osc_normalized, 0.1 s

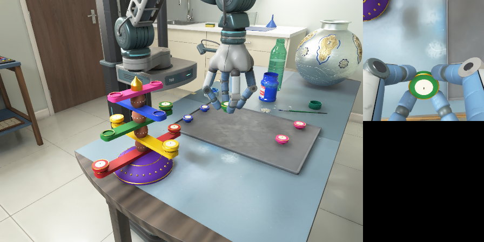R 581 -204 199, 1 0 -100, 70 72 1, 36, tips 0 -27 157, 28 0 157, 0 28 157, -27 0 157. Base. Camera 913 -748 458, -61 66 -45, 73 68 -1

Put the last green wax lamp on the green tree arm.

[-0.032, -0.164, 0.035, 0.000, 0.000, 0.000, 0.73, 0.000, 0.000, 0.000, 0.000, 0.000, 0.000, 0.000, 0.000, 0.000, 0.000, 0.000, 0.000, 0.000, 0.000, 0.000]
